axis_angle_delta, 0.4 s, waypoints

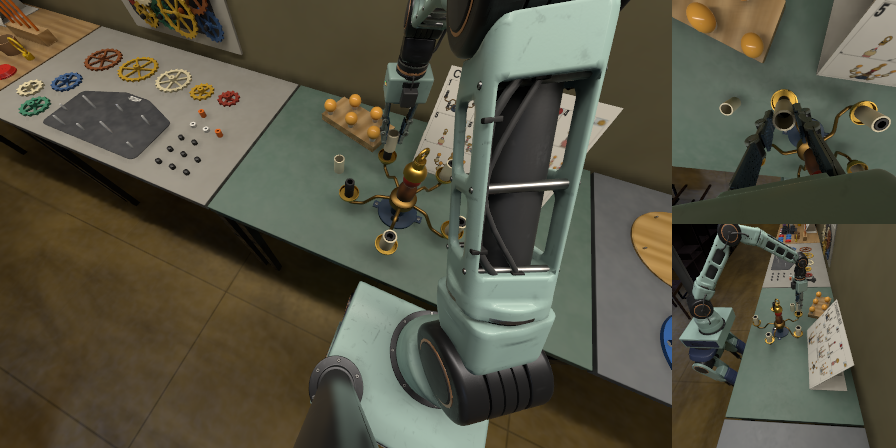R 522 234 169, -1 0 -100, 40 -92 -1, 33. Base. Camera -24 161 683, 40 18 -90, 42 -91 0

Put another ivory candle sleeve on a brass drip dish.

position: 0.1 -0.1 -3.7; rotation: -0.48 -0.88 0.07 0.4; gripper: 2.8
base: 0.0 0.0 0.0
